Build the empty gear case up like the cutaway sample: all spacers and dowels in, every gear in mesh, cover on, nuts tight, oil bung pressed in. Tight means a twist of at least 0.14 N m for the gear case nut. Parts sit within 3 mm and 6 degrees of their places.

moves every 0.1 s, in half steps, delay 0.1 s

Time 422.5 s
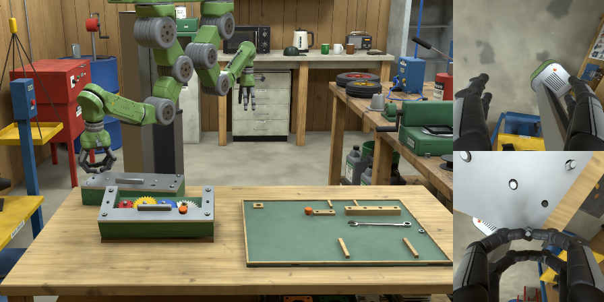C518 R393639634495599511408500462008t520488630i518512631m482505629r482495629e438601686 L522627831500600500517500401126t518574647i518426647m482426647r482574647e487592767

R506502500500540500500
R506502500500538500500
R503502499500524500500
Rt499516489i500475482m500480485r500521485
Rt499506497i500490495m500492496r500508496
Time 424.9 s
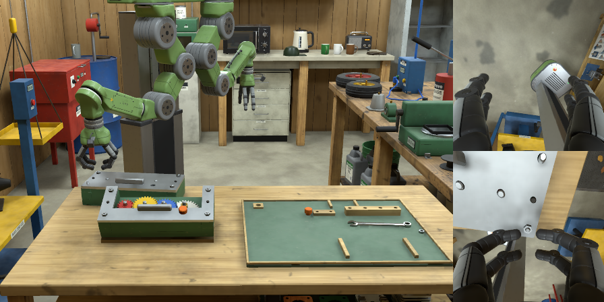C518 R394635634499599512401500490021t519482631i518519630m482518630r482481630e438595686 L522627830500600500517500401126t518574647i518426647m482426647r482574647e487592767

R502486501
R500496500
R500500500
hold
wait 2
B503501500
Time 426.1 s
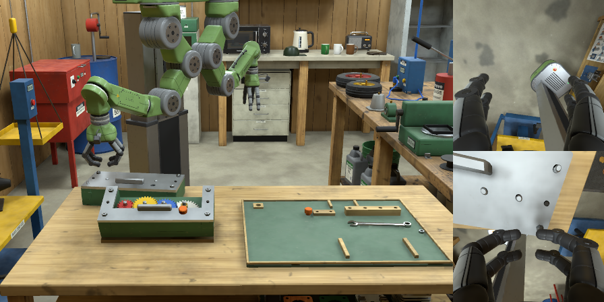C518 R402633632499599512400500490021t519482631i518519630m482518630r482481630e445593684 L530627828500600500517500401126t518574647i518426647m482426647r482574647e494592766

B548514500
B553515500
B557516500
B560517500
B562518500
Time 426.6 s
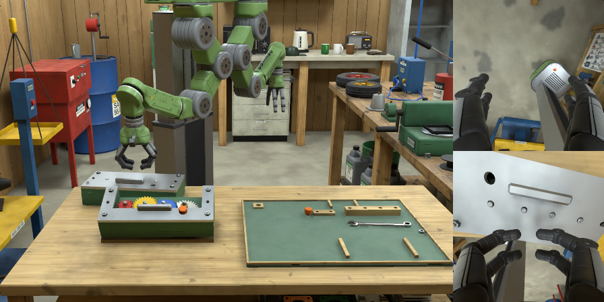C518 R431633624499599512401500490021t519482631i518519630m482518630r482481630e472593677 L559627820500600500517500401126t518574647i518426647m482426647r482574647e521592758

B562518500
B561518500
B559518500
B556517500
B551515501
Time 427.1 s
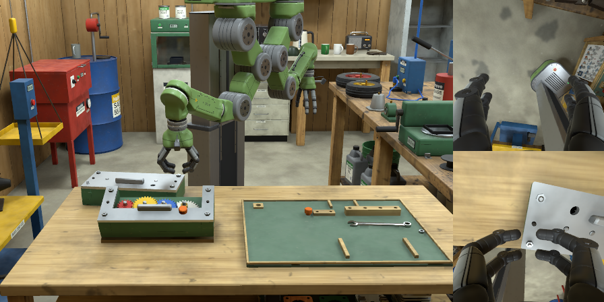C518 R466633615499599512401500490021t519482631i518519630m482518630r482481630e506593668 L593627811500600500517500401126t518574647i518426647m482426647r482574647e555592749

B546513501
B540511500
B532509499
B524507500
B515504500
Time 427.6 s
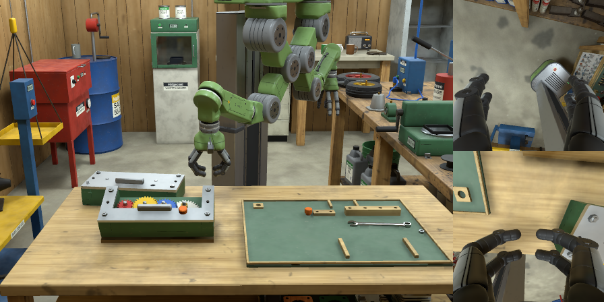C518 R489633608498599512401500490021t519482631i518519630m482518630r482481630e532593661 L617628805499600500517500401126t518574647i518426647m482426647r482574647e582592742

hold
hold
hold
hold
hold
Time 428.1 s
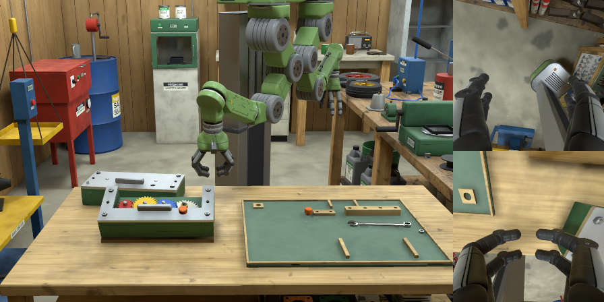C518 R489633608499599512401500490021t519482631i518519630m482518630r482481630e534593661 L617627805500600500517500401126t518574647i518426647m482426647r482574647e583592742

hold
hold
hold
hold
hold
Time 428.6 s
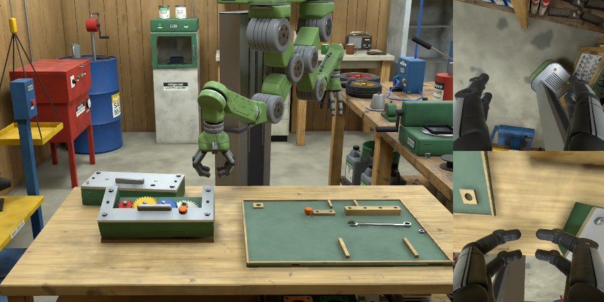C518 R490633608499599512401500490021t519482631i518519630m482518630r482481630e534593661 L618627805500600500517500401126t518574647i518426647m482426647r482574647e583592742

E493501
E471504
E439509
E409514
E390518
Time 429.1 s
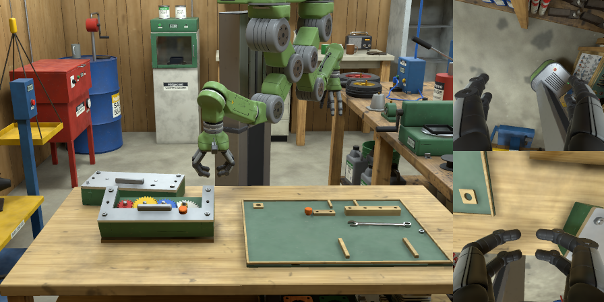C518 R490633608499599512401500490021t519482631i518519630m482518630r482481630e534593661 L618627805500600500517500401126t518574647i518426647m482426647r482574647e583592742

E390518
E408515
E441509
hold
hold
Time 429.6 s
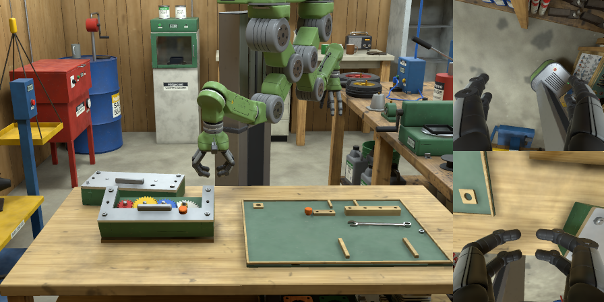C518 R490633608499599512401500490021t519482631i518519630m482518630r482481630e534593661 L618627805500600500517500401126t518574647i518426647m482426647r482574647e583592742

hold
hold
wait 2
R512500485500486500500
R525500468500470500500
R532500462500464500500e497494492
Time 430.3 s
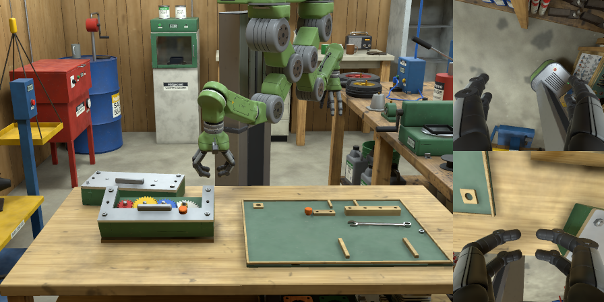C518 R491633607498599512401500486021t519482631i518519630m482518630r482481630e533593660 L618627805500600500517500401126t518574647i518426647m482426647r482574647e583592742

R534500462500464500500
R536500461500464500500
R536500461499464498500
R537500460499464498500
R539500458497464499500
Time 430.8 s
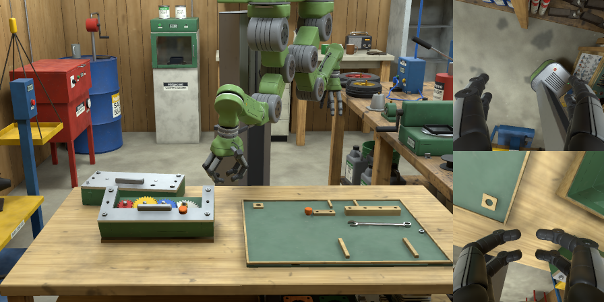C518 R501634595494599511413500450021t519482631i518519630m482518630r482481630e532592656 L618627805500600500517500401126t518574647i518426647m482426647r482574647e583591742

R541500459498462501500
R544500460500462500500
R548500459499464498500
R547500457497464499500
R548500459497464499500
